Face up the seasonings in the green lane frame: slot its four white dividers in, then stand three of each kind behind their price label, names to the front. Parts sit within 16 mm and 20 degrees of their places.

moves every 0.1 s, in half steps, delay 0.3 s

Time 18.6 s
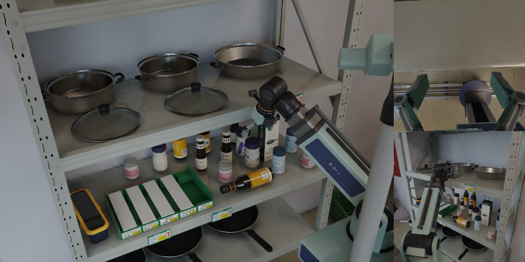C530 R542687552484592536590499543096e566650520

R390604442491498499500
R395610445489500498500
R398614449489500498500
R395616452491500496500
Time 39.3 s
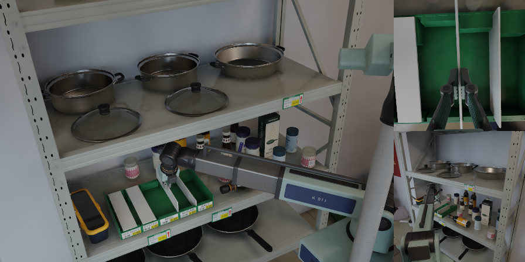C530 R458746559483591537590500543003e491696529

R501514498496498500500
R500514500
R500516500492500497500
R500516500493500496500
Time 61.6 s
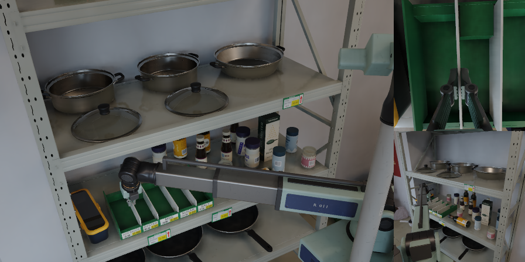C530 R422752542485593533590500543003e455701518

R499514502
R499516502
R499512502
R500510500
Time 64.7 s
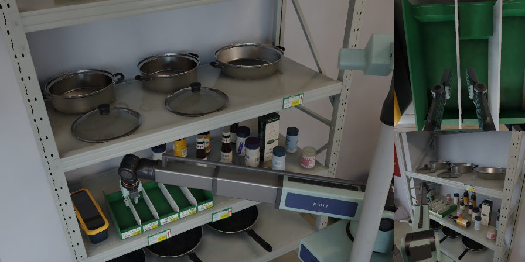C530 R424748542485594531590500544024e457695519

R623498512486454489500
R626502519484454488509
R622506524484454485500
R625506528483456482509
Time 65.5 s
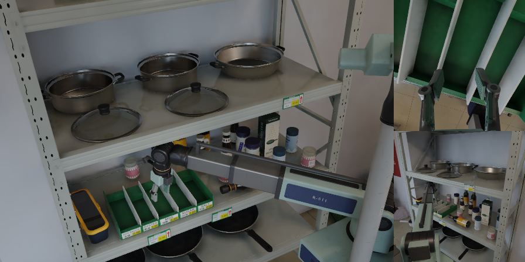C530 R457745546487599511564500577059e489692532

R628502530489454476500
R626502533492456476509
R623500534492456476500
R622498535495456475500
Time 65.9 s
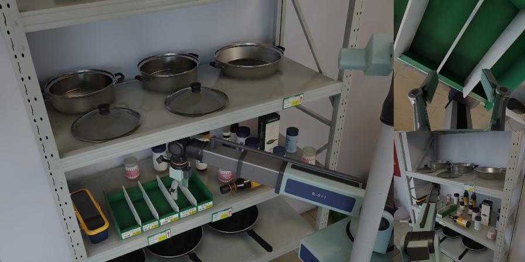C530 R476746550496600502543500590078e502692539

R621496537495456475500
R619496541496456473500
R618494542497456475500
R617492544500456474500
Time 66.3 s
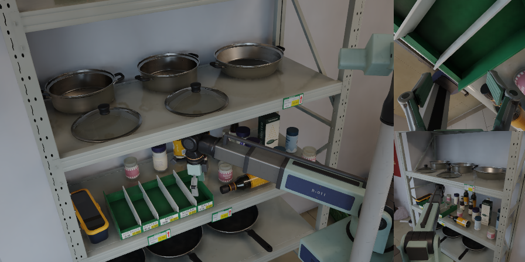C530 R495746555508600499521499598087e513692545

R617488544500456474500
R616488546503456473500
R615492547504456472500
R610500551506456473500
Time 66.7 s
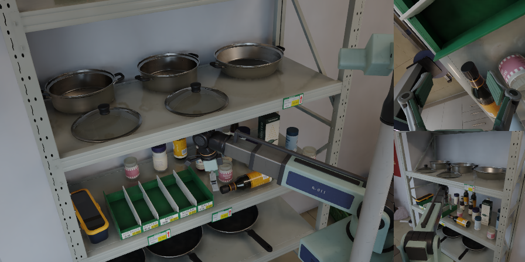C530 R513745562521598501498500600087e523692548

R603508554508458472500
R593516555508462472500
R576520549508468477500
R556518538507476481500
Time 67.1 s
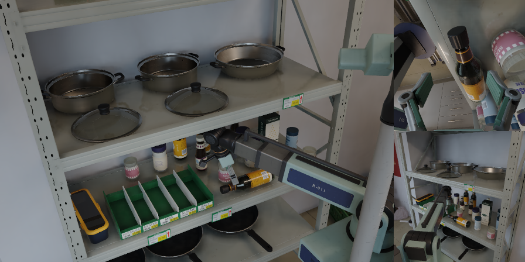C530 R532744570534593510472500596087e533694550

R533514526505484489500
R517508514
hold
hold
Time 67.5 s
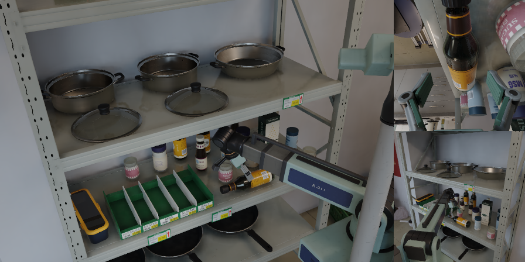C530 R542747577542589519459500591087e538699551

R500500500
hold
R502504501
R507518504
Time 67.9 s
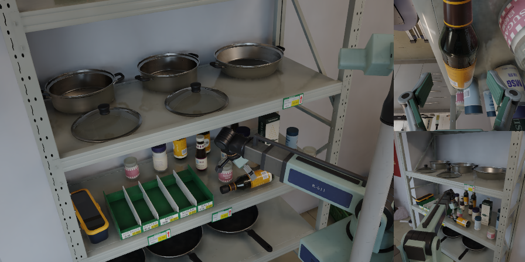C530 R543747577542588520457500590087e538699551

R515536510
R521550511
R526558514
R526556512
R524550511
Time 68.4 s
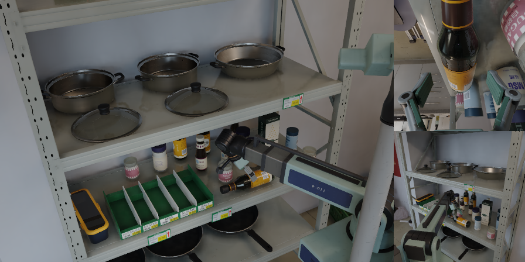C530 R544751578542588520457500590087e540702552

R521542508
R516532508502500501489
R511522505
R507514504
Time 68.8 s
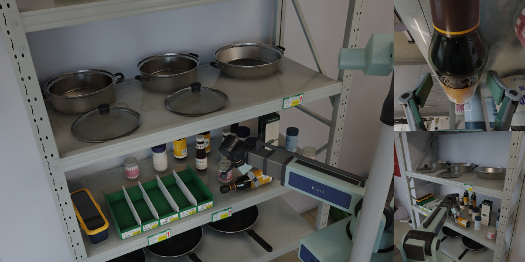C530 R548759580543588520457500590087e543709553

R503506502500500500500
hold
R500502500500500500460
R500500500500500500460
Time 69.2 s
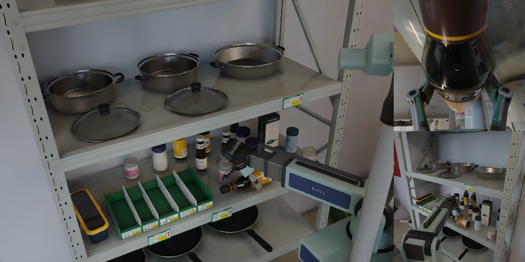C530 R549762581542588521457499590076e545712553

R500500500500500500460
R500500500500500500490
R500500500500500500490
R500500500500500500490
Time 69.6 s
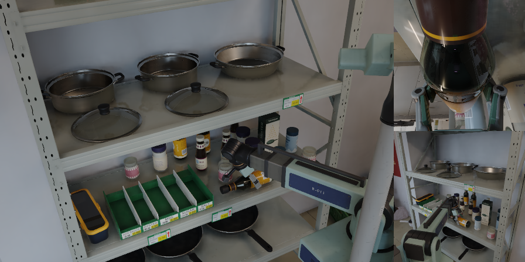C530 R549762581542588520457500590065e545712553

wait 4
R500484500
R500466500
R498444499498500503500
R498432499496502509500
R492436497491502518500
R491450496488504526500
R488464497485504535500
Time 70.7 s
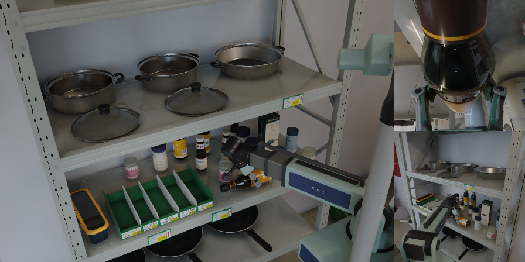C530 R549758581542589520457500590065e545706554

R488474497481504540500
R485476498481504545500
R485476498481506545500
R483476496481506545500
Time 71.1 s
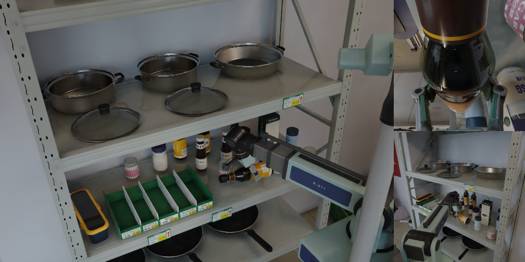C530 R548751581526596512459500591065e551698557

R485474498480506546500
R485474498481506547500
R485474498481506547500
R485474498483506549500
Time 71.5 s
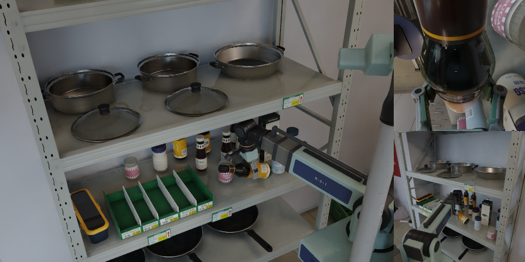C530 R546748580506600503462500592065e560694561

R485474498483506546500
R485476498484506547500
R485476498483506546500
R485478498483506549500
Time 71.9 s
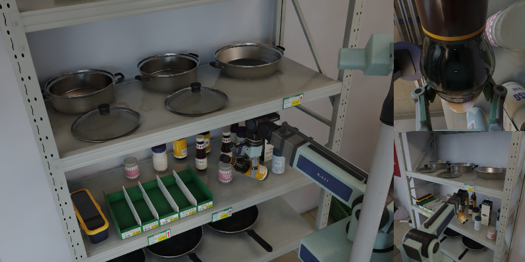C530 R543745580478597492465500594065e570693564

R487478499483504549500
R487480499483504549500
R487482499486506548500
R487484499485506545500
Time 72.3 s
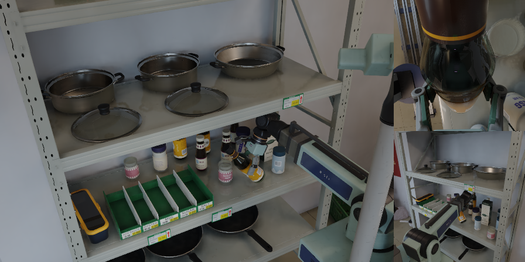C530 R540742579454588484468500595065e579696567

R487486499485506545500
R491486499487504542500
R491488499489504540500
R493488500490504534500
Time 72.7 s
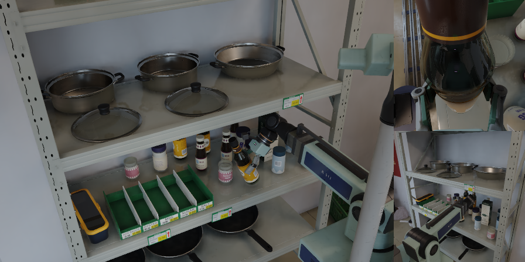C530 R538741579436574480470500595065e587701569

R493488500491504532500
R493490500492504528500
R496490500495504523500
R498492499495502516500
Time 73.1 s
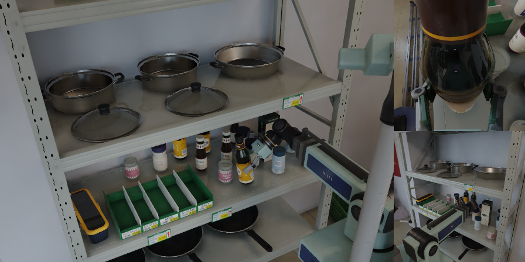C530 R537739579422558477472500596065e592707569

hold
hold
hold
hold
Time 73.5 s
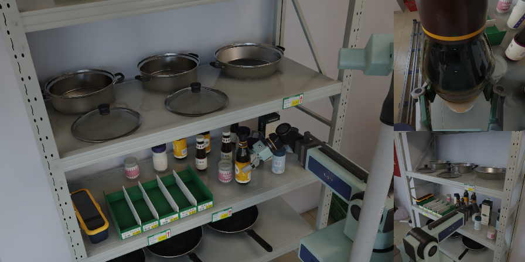C530 R536739579415548477473500596065e594711569

R501510498
R501522498
R500530500
R500530500
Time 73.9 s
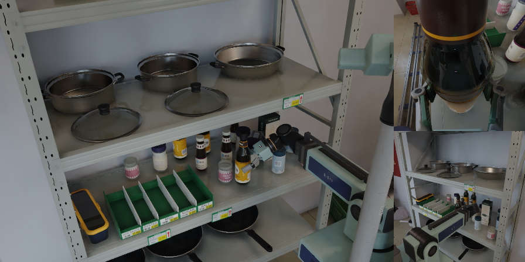C530 R536739579415547476473500596065e594711570

R502524501
R503520499
R503512499
hold
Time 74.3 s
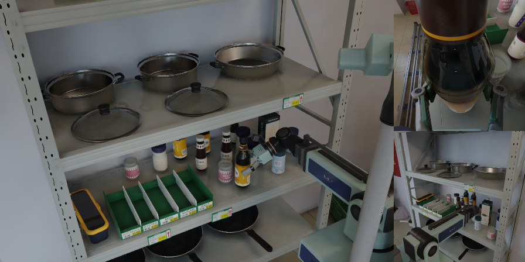C530 R536744579415547476473500596065e594715570

hold
hold
R500500500500500500511
hold
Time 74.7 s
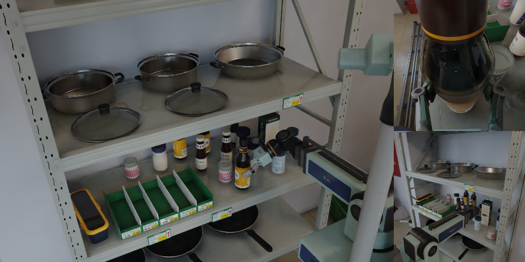C530 R536745579415547476473500596065e594717570

hold
hold
R511494502
R525480506
R548458514
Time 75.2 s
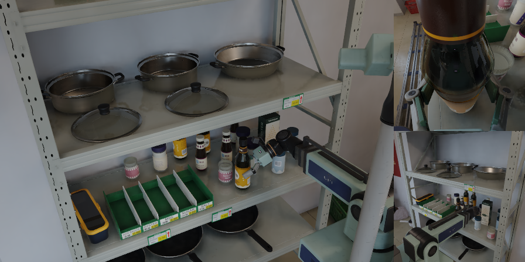C530 R536745579415547476473500596076e594717570

R570438521500502500500
R578418531500510504500
R574398545499524509500
R551388561498536515500
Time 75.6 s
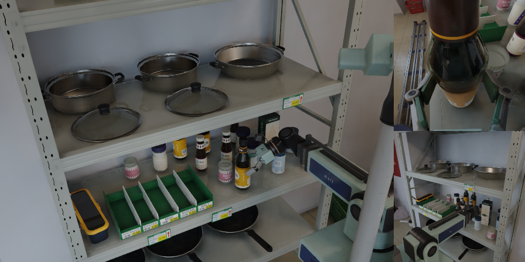C530 R543739581415547477474500597076e599713571

R521386578497544519500
R485392590498548522500
R451402602500548522500
R422414607500546522503
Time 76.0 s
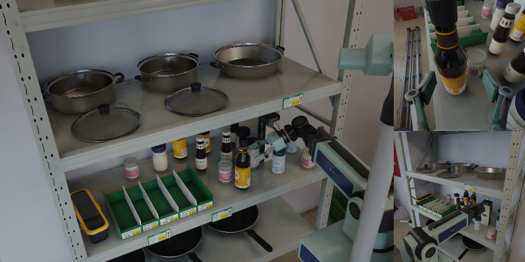C530 R550725589410542489488500599076e608703571

R403426607501544520500
R387436599503544518500
R376446587504546517500
R370456566503550514500
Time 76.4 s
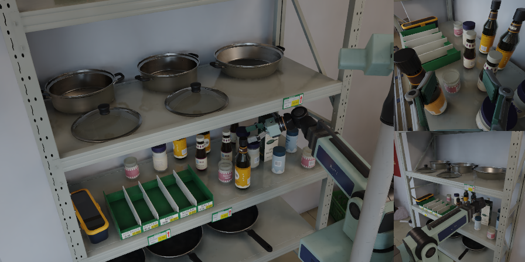C530 R542711604406533511512500599077e603696574

R369466545504554509500
R376476520503554507503
R385484498502554504500
R396492481502550504500
